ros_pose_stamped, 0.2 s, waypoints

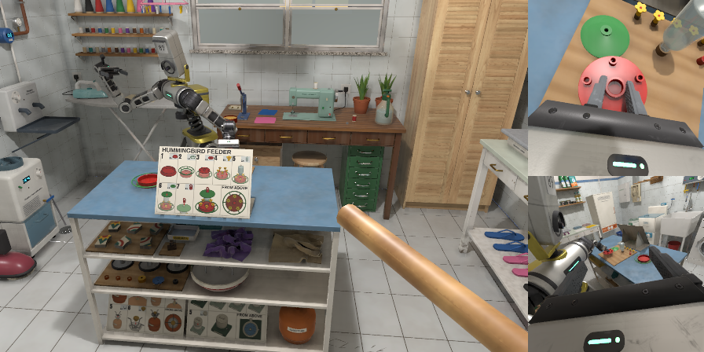R 367 -153 446, -22 97 -7, 97 23 6, 110. L 36 606 67, 36 57 -74, 84 -55 -1, 33. Base. Camera 952 2350 880, -50 -76 -42, -84 55 0
right_pose: {position: {x: 0.3672, y: -0.1535, z: 0.4459}, orientation: {x: -0.437, y: -0.586, z: -0.442, w: 0.520}}
right_gripper: {position: 0.1100}
left_pose: {position: {x: 0.0364, y: 0.6057, z: 0.0670}, orientation: {x: -0.821, y: -0.443, z: -0.316, w: 0.176}}
left_gripper: {position: 0.0325}
base: {forward: 0.0000, left: 0.0000, turn_left: 0.000}

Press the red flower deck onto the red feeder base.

right_pose: {position: {x: 0.3673, y: -0.1531, z: 0.4458}, orientation: {x: -0.437, y: -0.586, z: -0.442, w: 0.520}}
left_pose: {position: {x: 0.0730, y: 0.5892, z: 0.0740}, orientation: {x: -0.854, y: -0.373, z: -0.329, w: 0.149}}
left_gripper: {position: 0.0225}
